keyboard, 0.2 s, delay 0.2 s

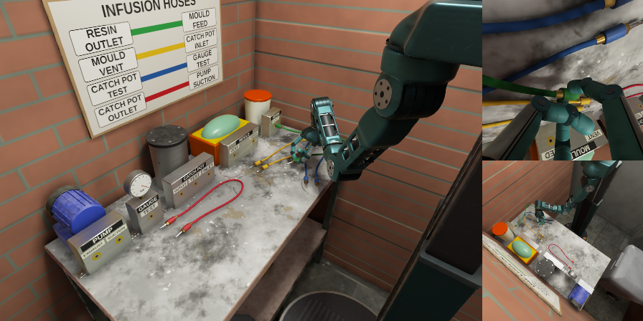R 236 666 961, -46 87 -15, -73 -47 -49, 25, tips 0 29 106, 14 8 150, -15 8 150. Base. Camera 705, 0 57 82, 100 0 0

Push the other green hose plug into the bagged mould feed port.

> a18 r3 w10 i2 e9 j2 x15
